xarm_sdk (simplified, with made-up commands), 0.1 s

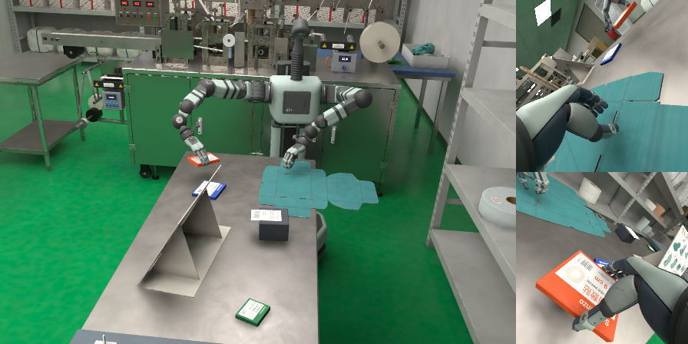R 513 -475 889, -9 22 -97, 82 57 5, 81, tips 13 -15 101, 18 88 105, 4 86 106, -10 87 103. L 460 -65 838, 20 -21 -96, -68 67 -29, 31, tips 13 -18 104, 18 -61 105, 3 -61 105, -10 -62 102. Base. Camera 2536 -333 1814, -90 5 -44, 4 100 3
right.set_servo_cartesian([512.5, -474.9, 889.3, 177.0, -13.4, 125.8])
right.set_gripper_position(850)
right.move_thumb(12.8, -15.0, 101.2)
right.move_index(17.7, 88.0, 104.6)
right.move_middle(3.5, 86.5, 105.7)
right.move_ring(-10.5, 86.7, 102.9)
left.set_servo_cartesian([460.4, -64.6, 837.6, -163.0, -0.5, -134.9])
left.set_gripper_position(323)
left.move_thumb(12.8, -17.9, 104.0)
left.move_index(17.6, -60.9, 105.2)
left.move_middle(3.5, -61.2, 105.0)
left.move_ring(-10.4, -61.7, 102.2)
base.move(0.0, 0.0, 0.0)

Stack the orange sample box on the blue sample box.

right.set_servo_cartesian([512.7, -475.0, 889.3, 177.0, -13.3, 125.9])
right.set_gripper_position(783)
right.move_thumb(11.6, -6.1, 103.1)
right.move_index(17.7, 78.3, 107.1)
right.move_middle(3.6, 79.3, 106.3)
right.move_ring(-9.6, 83.2, 103.4)
left.set_servo_cartesian([460.6, -65.1, 837.2, -163.1, -0.5, -134.9])
left.set_gripper_position(328)
left.move_thumb(12.9, -17.5, 104.1)
left.move_index(17.6, -61.8, 105.4)
left.move_middle(3.5, -60.5, 105.0)
left.move_ring(-10.4, -61.8, 102.2)
base.move(-15.2, -46.3, 4.9)
